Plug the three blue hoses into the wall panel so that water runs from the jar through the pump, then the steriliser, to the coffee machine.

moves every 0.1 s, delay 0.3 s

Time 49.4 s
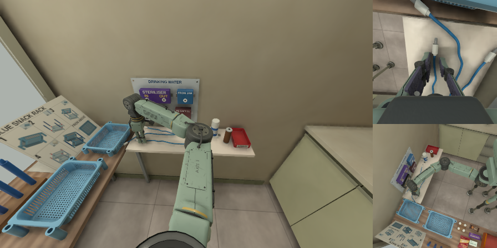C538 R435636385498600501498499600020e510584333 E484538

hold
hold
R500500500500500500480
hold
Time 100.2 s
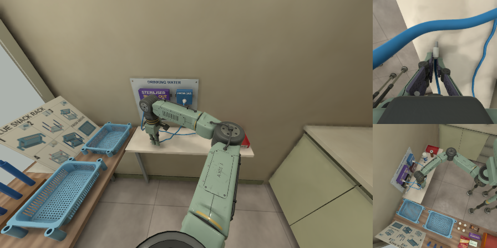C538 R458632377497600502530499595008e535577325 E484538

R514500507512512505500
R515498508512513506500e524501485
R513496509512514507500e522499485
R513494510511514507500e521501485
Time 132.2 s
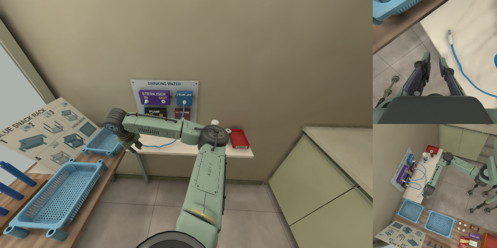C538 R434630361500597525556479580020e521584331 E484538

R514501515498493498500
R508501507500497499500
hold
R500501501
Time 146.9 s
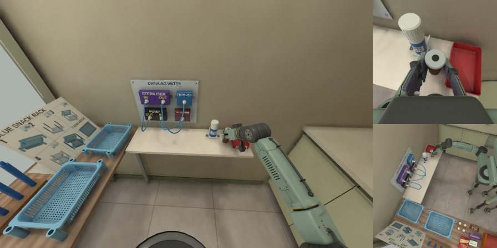C538 R558624383486568572598500519034e582608254 E484538

R460495476e501500489
R452496477500500500500e500501495
R449498482e499502504
R446501486e498502513
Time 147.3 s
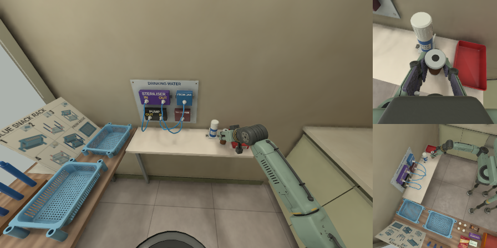C538 R552623378486568572598500519034e582608251 E484538

R446501488e498502518
R445502489e496502525
R446503491e495504529
R446503492e493503534
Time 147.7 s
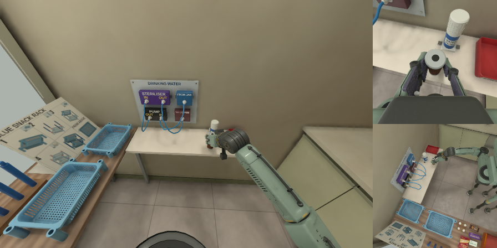C538 R528622369486568572598500519034e581609254 E484538

R447504493e491501538
R451504494
R454503495
R458503499
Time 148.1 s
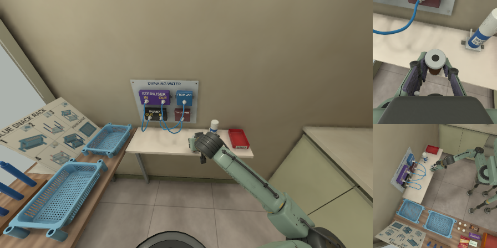C538 R509623366486568572598500519034e579610263 E484538

R463503503
R470502508e484498532
R474501511e485495529
R482501515
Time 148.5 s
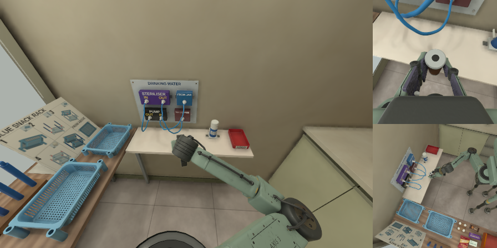C538 R487624364486568572598500519034e572611284 E484538

R488502516
R494501516
R498500513
R500501510
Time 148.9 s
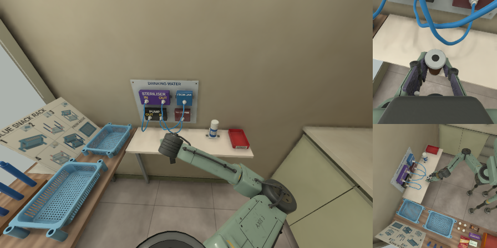C538 R478625369486569572598500519034e567610293 E484538

R500502507
R500503504
hold
R501502500
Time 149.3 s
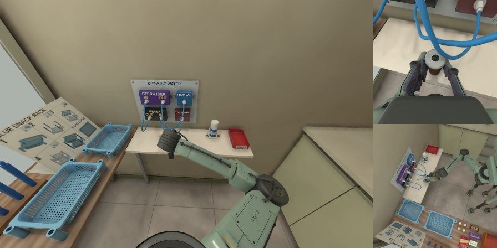C538 R477626375486569572598500519034e564610296 E484538

hold
R500500500
hold
R500500500500500500522
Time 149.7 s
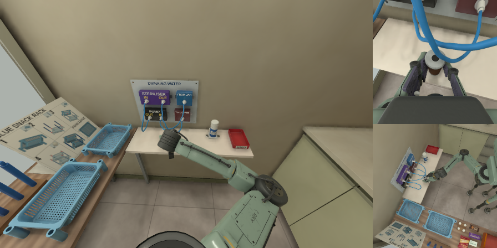C538 R477627375486568572598500519034e564611296 E484538

hold
hold
hold
hold
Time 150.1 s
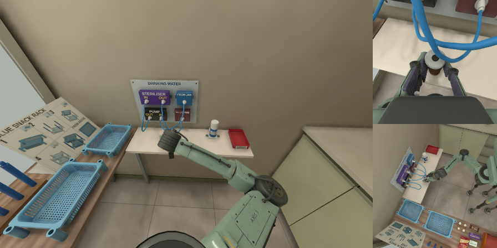C538 R477627375486568572598500519036e564611296 E484538

hold
R500500498
R502496491
R504490482e507494493
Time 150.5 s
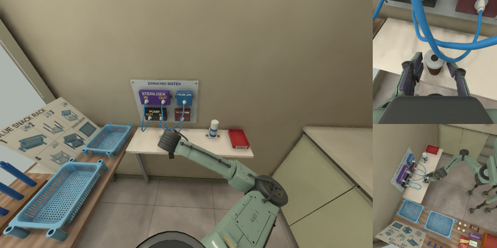C538 R477627375486568572598500519056e564611296 E484538

R505483472498500500500e509489493
R506480466496500499500e509486495
R514478466493502498500e510483495
R523478471491504498500e512481492
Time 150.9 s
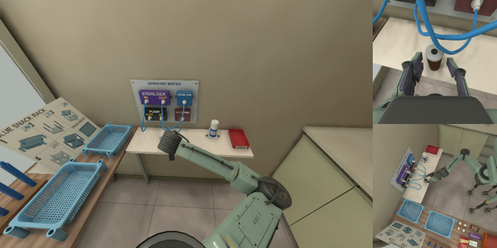C538 R478623369486569571598500519056e567609293 E484538

R532478479491506499500
R537480484492507499500
R539481489494507499500
R541481491495507499500
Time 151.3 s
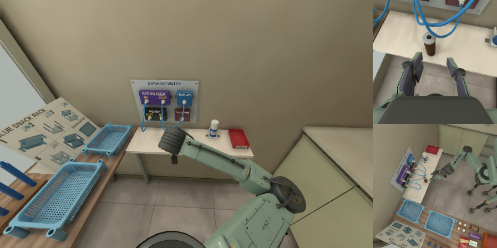C538 R485615357490575565599500516056e570603291 E484538

R542481493496507500500e515487474
R541481494497507500500e518474468
R533485495498506500500e515474471
R524489497499504500500
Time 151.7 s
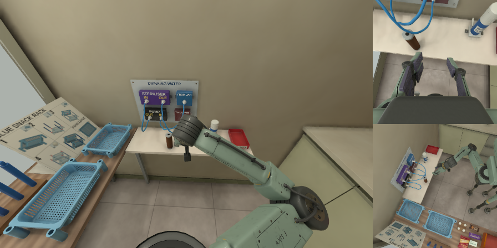C538 R501607352496580560600500506056e576599283 E484538

R513495499499502500500
hold
hold
hold
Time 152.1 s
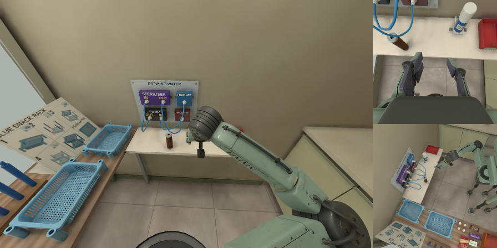C538 R514602351500582558600501499056e581591272 E484538

hold
hold
hold
hold
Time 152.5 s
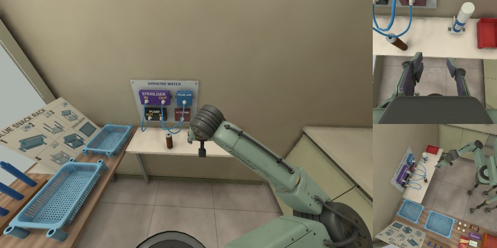C538 R514601351501582557600500498056e581591271 E484538

hold
hold
hold
hold
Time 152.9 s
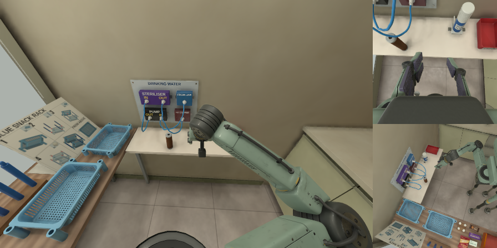C538 R514601351501582557600500498056e581591271 E484538

done
